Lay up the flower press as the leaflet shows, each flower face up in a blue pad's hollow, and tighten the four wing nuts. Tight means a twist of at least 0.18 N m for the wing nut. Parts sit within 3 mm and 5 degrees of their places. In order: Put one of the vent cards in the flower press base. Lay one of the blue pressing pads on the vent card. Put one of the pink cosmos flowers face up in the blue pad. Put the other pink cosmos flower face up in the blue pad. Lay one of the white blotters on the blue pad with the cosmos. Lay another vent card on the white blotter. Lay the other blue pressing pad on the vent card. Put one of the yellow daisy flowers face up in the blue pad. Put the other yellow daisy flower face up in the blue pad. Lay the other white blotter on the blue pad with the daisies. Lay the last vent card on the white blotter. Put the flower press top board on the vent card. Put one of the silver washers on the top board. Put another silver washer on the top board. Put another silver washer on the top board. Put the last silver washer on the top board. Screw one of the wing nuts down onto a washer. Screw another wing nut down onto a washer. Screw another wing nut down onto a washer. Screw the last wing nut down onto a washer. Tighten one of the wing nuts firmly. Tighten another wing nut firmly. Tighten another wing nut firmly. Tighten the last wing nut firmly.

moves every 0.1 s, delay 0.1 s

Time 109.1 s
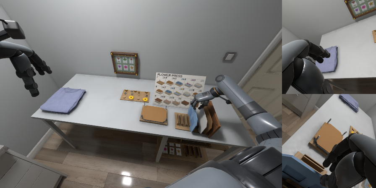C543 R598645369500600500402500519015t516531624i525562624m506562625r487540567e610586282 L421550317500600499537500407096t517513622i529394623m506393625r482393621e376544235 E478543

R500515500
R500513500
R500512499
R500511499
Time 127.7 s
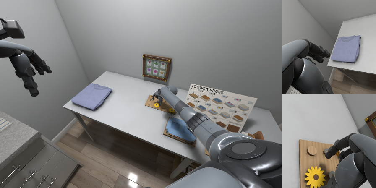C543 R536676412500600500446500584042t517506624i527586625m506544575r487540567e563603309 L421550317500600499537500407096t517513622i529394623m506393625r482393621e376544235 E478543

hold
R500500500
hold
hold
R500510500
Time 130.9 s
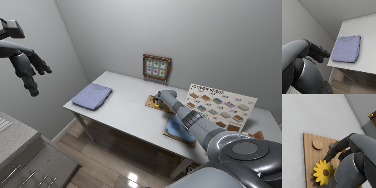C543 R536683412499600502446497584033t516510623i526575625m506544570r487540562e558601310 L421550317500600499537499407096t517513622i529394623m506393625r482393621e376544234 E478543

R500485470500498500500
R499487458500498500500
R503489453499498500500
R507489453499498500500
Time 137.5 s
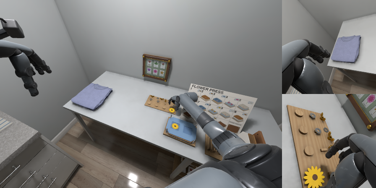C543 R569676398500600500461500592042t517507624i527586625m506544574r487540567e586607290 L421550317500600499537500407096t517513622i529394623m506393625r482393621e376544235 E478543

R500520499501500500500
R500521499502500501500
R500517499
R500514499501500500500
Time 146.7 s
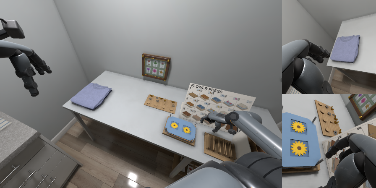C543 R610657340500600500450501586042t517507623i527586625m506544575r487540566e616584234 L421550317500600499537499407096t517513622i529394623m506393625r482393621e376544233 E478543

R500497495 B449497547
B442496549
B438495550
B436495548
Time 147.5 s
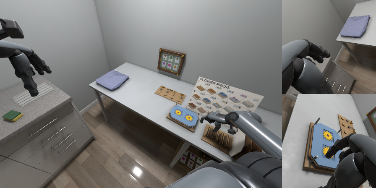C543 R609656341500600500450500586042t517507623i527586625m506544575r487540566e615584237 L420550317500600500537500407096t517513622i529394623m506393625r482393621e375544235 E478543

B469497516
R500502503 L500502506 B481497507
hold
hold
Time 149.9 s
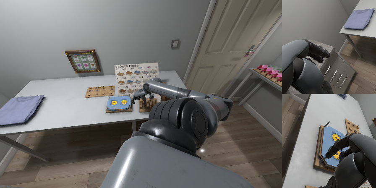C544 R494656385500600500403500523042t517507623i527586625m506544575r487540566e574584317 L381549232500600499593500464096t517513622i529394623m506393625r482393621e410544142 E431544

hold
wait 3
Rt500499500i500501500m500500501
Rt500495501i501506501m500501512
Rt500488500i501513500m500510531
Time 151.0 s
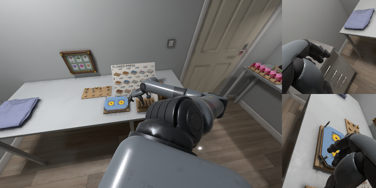C544 R491656385500600500402500521091t517489622i529604624m506589625r487540566e572584319 L381549229500600499594500465096t517513622i529394623m506393625r482393621e412544141 E430545

Rm500510499
hold
R501498501t500505501i499495501m500493500
R503495502500499500500t500510501i499489501m500488500
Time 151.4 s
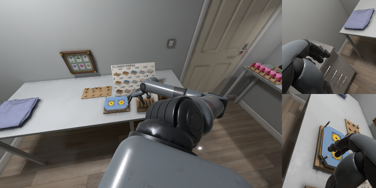C544 R491656385500600500402500521096t517488622i529606623m506606624r487540566e572584319 L381549229500600499594500465096t517513622i529394623m506393625r482393621e412544141 E430545

R505493503t500512501i499489501m500488500
R506493503500499500500t500513500i499488500m500488500
R506492504500498500500t500514500i499488500m500488500
R508490505500498500500t500514500i499489500m500488500
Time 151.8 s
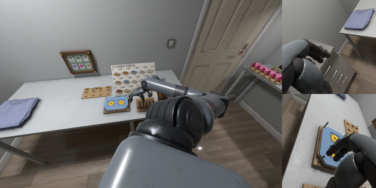C544 R493653387500600500402500519072t517502623i528591625m506590624r487540566e573583319 L381549229500600499594500465096t517513622i529394623m506393625r482393621e412544141 E430545

R509488506500498500500t500514500i499489500m500488500
R510486507500497500500t500512500i499488500m500488500
R511485507500497500500t500510500i499488500m500488500
R512485507500497500500t500509500i499488500m500488500
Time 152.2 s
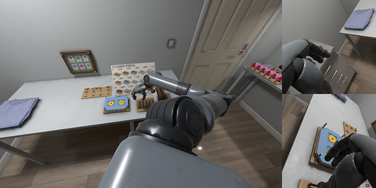C544 R497648389500600501401500515041t517518623i526576625m506575624r487540566e574581319 L381549229500600499594500465096t517513622i529394623m506393625r482393621e412544141 E430545

R513487508499497500500t500509500i499488500m500489500
R514490510499497500500t500509500i499494500m500495500
R515492511500497500500t500505500i500497500
R515492510500497500500t501505499i500495499m500496499
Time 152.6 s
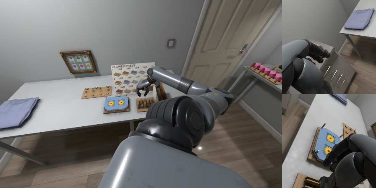C544 R503642393499600500401499511019t517529623i525564625m506564625r487540566e574579320 L381549229500600499594500465096t517513622i529394623m506393625r482393621e412544141 E430545

R515493510500497499500t500500501i500497500m500498500
R516494511500496499500t500501500
R517497511500496500500t501509498i500495499m500496499r500501498
R517499511500497500500t500502500i500499500m500499500r500500501
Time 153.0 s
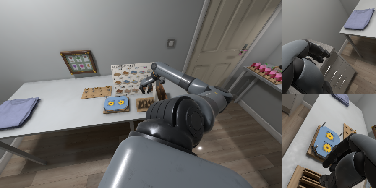C544 R510640398500600500400500505014t517531624i525561625m506562624r487540566e573578321 L381549229500600499594500465096t517513622i529394623m506393625r482393621e412544141 E430545

R517501511500497500500i500501500m500501500r500500501
R517501511500496500500m500502501
R517501511500496500500i500502500
R516503511500496500500
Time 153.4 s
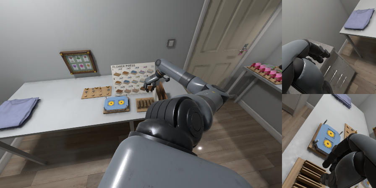C544 R518640403499600500400499500012t517533624i525561625m506562625r487540567e571578324 L381549229500600499594500465096t517513622i529394623m506393625r482393621e412544141 E430545

R516504511500496499500
R516504511500497499500
R516504510500497500500
R514504509500497500500
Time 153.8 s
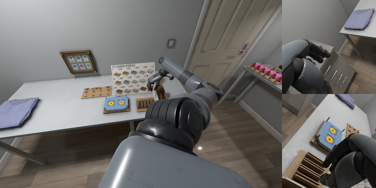C544 R525642408500600500400500494013t517533624i525561625m506562625r487540567e568579327 L381549229500600499594500465096t517513622i529394623m506393625r482393621e412544141 E430545

R512504507500497500500
R509503506
R508503505500498499500
R508503505500498499500
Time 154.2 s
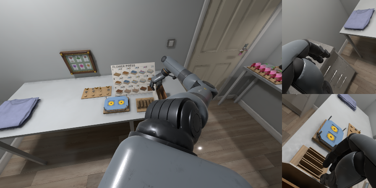C544 R530643411499600500400499491013t517533624i525561625m506562625r487540567e565579331 L381549229500600499594500465096t517513622i529394623m506393625r482393621e412544141 E430545

R506502504
R502501502500499500500
hold
hold
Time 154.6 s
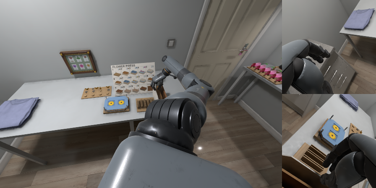C544 R532644412500600500401500488013t517533624i525561625m506562625r487540567e562579333 L381549229500600499594500465096t517513622i529394623m506393625r482393621e412544141 E430545

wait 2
R501506500
R501513500e497502502
R501515500
R500513500
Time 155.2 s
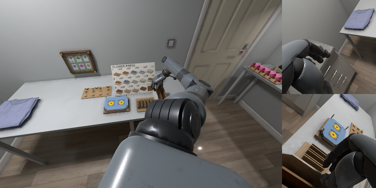C544 R532647412500600500401500488013t517533624i525561625m506562625r487540567e561579334 L381549229500600499594500465096t517513622i529394623m506393625r482393621e412544141 E430545

R500512499
R500510499
R500506500
hold
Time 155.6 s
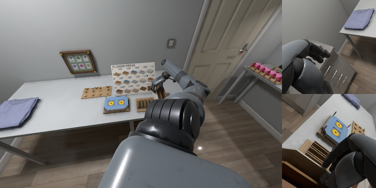C544 R532652412500600500401500488013t517533624i525561625m506562625r487540567e560581334 L381549229500600499594500465096t517513622i529394623m506393625r482393621e412544141 E430545

hold
Rt500503500i500497500m500497500
Rt500506500i500495500m500495500
Rm500495500
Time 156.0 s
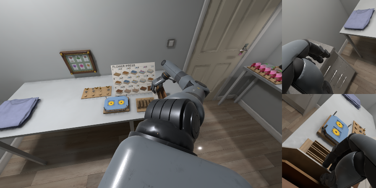C544 R532653412500600500401500488010t517534624i525560625m506560625r487540567e559581334 L381549229500600499594500465096t517513622i529394623m506393625r482393621e412544141 E430545

Rt500505500i500495500m500494500
Rt500505500i500495500m500494500
Rt500501500i500495500
Rt501510496i500496498m500496497r500500499
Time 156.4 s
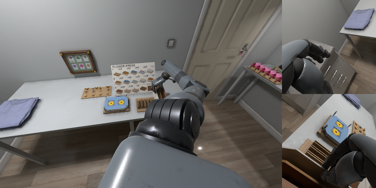C544 R532653412500600500401500488000t517538624i524555625m506554626r487540567e559581334 L381549229500600499594500465096t517513622i529394623m506393625r482393621e412544141 E430545

Rt503521491i499492496m500492494r500500497
Rt504530485i499489494m500488492
Rt504527487i499488494r500500497
Ri499487494m500487493r500500497
Rr500500497
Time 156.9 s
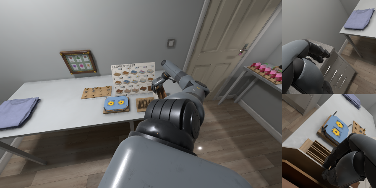C544 R532653412500600500401500488000t517541623i524555624m506554624r487540564e559581334 L381549229500600499594500465096t517513622i529394623m506393625r482393621e412544141 E430545

Rr500500497
hold
Rr500501497
R501500499
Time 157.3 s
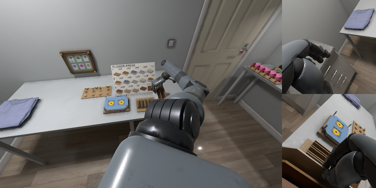C544 R532653412500600500401500488000t517541623i524555624m506554624r487540560e559581334 L381549229500600499594500465096t517513622i529394623m506393625r482393621e412544141 E430545

hold
Rr500501498
R500499500
hold
hold
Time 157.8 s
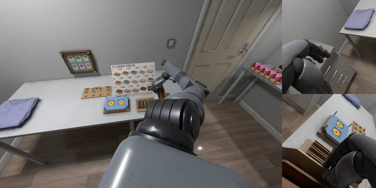C544 R532653412500600500401500488000t517541623i524555624m506554624r487542557e559581334 L381549229500600499594500465096t517513622i529394623m506393625r482393621e412544141 E430545

R500491499
R500480499
R500471500
R500464500
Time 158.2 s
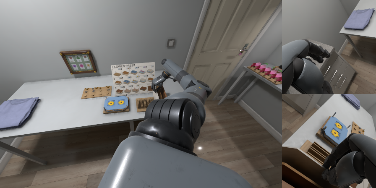C544 R532649412500600500401500488000t517541623i524555624m506554624r487542556e561580333 L381549229500600499594499465096t517513622i529394623m506393625r482393621e412544140 E430545

R500456500e512481497
R500450499e512479498
R499448499e510479498
R498449499500500500500e508480499
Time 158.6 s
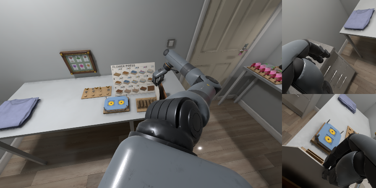C544 R532630412500600500401500488000t517541623i524555624m506554624r487542556e567573332 L381549229500600499594500465096t517513622i529394623m506393625r482393621e412544141 E430545

R491455497502497498500
R483463494505493496500e504492499
R476479492507489494500e500503499
R472495490508487493500
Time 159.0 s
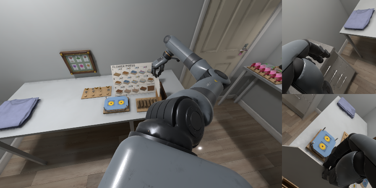C544 R528610411503600504401504483000t517541623i524555624m506554624r487542556e570566331 L381549229500600499594500465096t517513622i529394623m506393625r482393621e412544141 E430545

R470502489509486493500
R470502489509486493500
R470502489509486493500
R470502488509486493500e497501503
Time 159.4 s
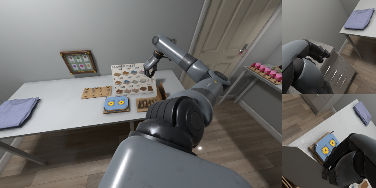C544 R516609407512597519408518465000t517541623i524555624m506554624r487542556e570567331 L381549229500600499594499465096t517513622i529394623m506393625r482393621e412544141 E430545

R471502488510486493500e495507503
R471502489510486493500e495504504
R470504489509486493500
R470506488509486493500
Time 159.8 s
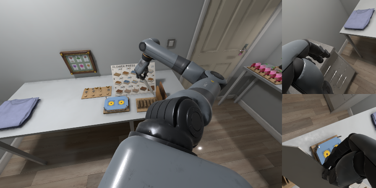C544 R503610402516592537420534450000t517541623i524555624m506554624r487542556e568568332 L381549229500600499594500465096t517513622i529394623m506393625r482393621e412544141 E430545

R471508489509486493500
R471511489509486493500
R471514488510486493500
R471516489510486493500
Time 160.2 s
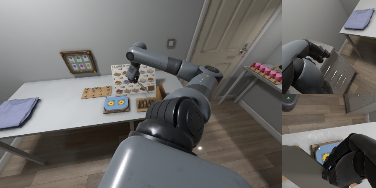C544 R490613398517583553437550441000t517541623i524555624m506554624r487542556e564564336 L381549229500600499594500465096t517513622i529394623m506393625r482393621e412544141 E430545

R471519489509486493500
R471521489509486493500
R471523489510486493500e477481516
R471524489510486494500e474477517
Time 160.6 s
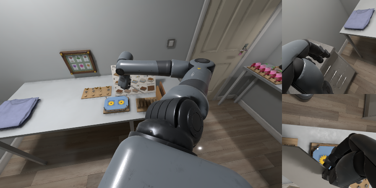C544 R477621394513573567457565438000t517541623i524555624m506554624r487542556e558559342 L381549229500600499594500465096t517513622i529394623m506393625r482393621e412544141 E430545

R473524489509487494500
R476523490508488494500e469482514
R478521492507489495500e474503511
R478521493507488495500e481528509
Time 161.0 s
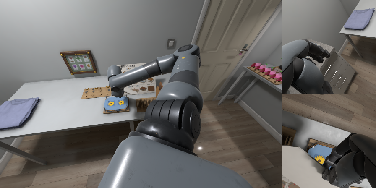C544 R465632389506561579476578442000t517541623i524555624m506554624r487542556e544548349 L381549229500600499594500465096t517513622i529394623m506393625r482393621e412544141 E430545

R476523492508487494500
R474527490509487493500
R474530489509488493500
R479536490507489495500
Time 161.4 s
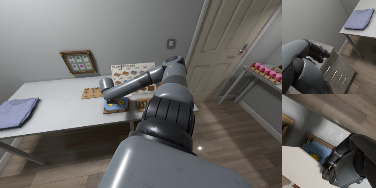C544 R454642386496551586495586449000t517541623i524555624m506554624r487542556e535565352 L381550229500600499594500465096t517513622i529394623m506393625r482393621e412544140 E430545

R486538493504492497500
R494533497
R500524500501499499500
R502511500t504525489i499485494r500501500
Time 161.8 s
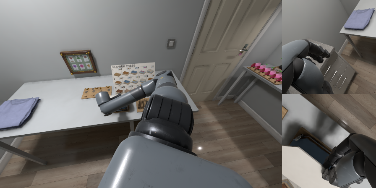C544 R447657383489545589505589455000t517541623i524555624m506554624r487542556e529580350 L381550229500600499594499465096t517513622i529394623m506393625r482393621e413544141 E430545

hold
R501500500
hold
R500501503
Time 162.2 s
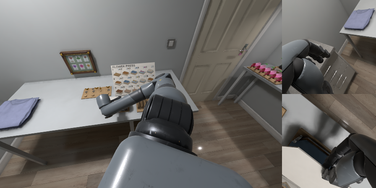C544 R447660383488544589506590456000t517541623i524555624m506554624r486543556e528582349 L381550229500600499594500465096t517513622i529394623m506393625r482393621e412544141 E430545

R499505510500500498500
R499509515500499496500
R498511514500499496500
R499512510500500497500
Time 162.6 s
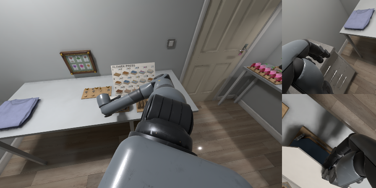C544 R446662387489545589509589456000t517541623i524555625m506554624r486543556e526583349 L381550229500600499594500465096t517513622i529394623m506393625r482393621e412544141 E430545

R499511505
R500509502
R501505501
hold
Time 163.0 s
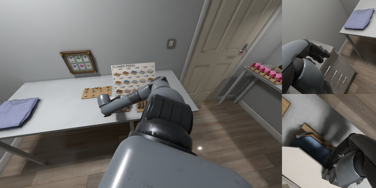C544 R446667390491545589511589456000t517541623i524555625m506554624r486543556e523586348 L381550229500600499594499465096t517513622i529394623m506393625r482393621e412544141 E430545

hold
Rt504522490i499487494m500489494
Rt501509497i500495498m500495498
Rt500499500i500501500m500501500
Rt500499500i500501500
Rt500499500i500502500m500502500
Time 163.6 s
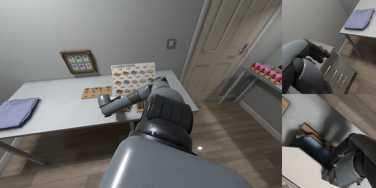C544 R446667390490545589511589456000t517539623i524556625m506555625r486543556e523586348 L381550229500600499594499465096t517513622i529394623m506393625r482393621e412544141 E430545

Rt500498500i500502500m500502500
Rt500495500i500504500m500504500
Rt500494500i500505500m500505500r500499505
Rr500497506
Ri500502500r500498507
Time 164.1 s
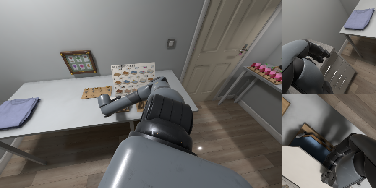C544 R446667390490545589511589456009t517535623i525560625m506559625r486543557e523586348 L381550229500600499594500465096t517513622i529394623m506393625r482393621e412544141 E430545

Rr500499505
R500506498r500500504
R500514496
R500516496
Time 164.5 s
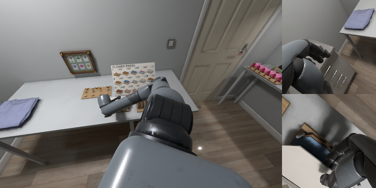C544 R446668390490545589511589456013t517533623i525563625m506562625r487540565e523587348 L381550229500600499594500465096t517513622i529394623m506393625r482393621e412544141 E430545

R500514497r500500501
R501511496
R501508493
R502505491
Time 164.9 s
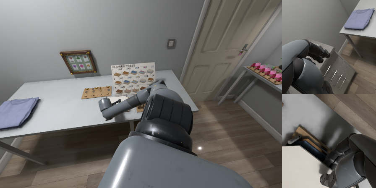C544 R446675388490545589511589456013t517533623i525563625m506562625r487540567e522590346 L381550229500600499594499465096t517513622i529394623m506393625r482393621e412544141 E430545

R502502491
R502494489
R502485486
R502479487i500499500
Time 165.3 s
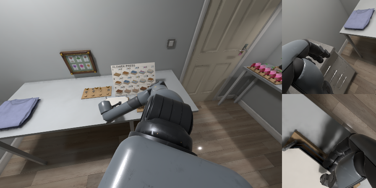C544 R447675384490545589511589456013t517533623i525563625m506562625r487540567e523591346 L381550229500600499594499465096t517513622i529394623m506393625r482393621e412544141 E430545

R501478489
R501485493
hold
hold
